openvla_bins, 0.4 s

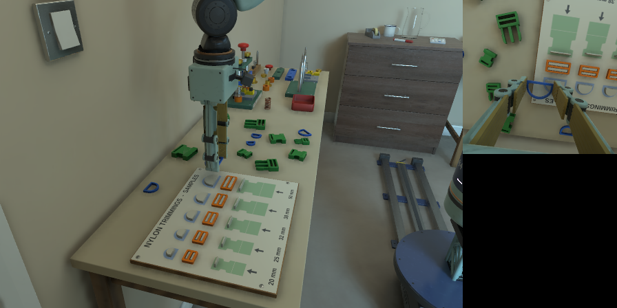R -37 4 864, 0 87 49, -28 47 -84, 58. Camera 484, 1 -88 -48

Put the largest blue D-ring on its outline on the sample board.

125 146 109 128 128 128 76
